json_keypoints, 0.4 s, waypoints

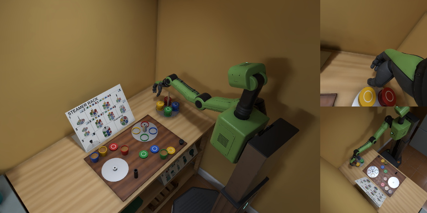R 771 -83 142, 5 26 -97, 98 -21 0, 34, tips 15 23 125, 24 71 125, 6 71 126, -10 40 66. Base. Camera -274 735 1259, 56 -46 -69, -60 -80 4
{"arm": {"points": [764.4, -113.9, 257.8, 744.8, -77.5, 142.1, 797.2, -88.8, 142.0], "thumb": [15.1, 22.7, 124.6], "index": [23.7, 71.3, 125.3], "middle": [6.3, 71.3, 125.6], "ring": [-10.0, 40.2, 66.1]}, "base": [0.0, 0.0, 0.000]}

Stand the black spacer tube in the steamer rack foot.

{"arm": {"points": [764.9, -110.9, 257.8, 745.1, -74.9, 141.9, 797.8, -86.3, 141.9], "thumb": [15.3, 22.3, 124.7], "index": [23.4, 71.1, 125.7], "middle": [6.3, 71.6, 125.7], "ring": [-10.0, 40.2, 66.4]}, "base": [-0.8, -0.1, 0.128]}
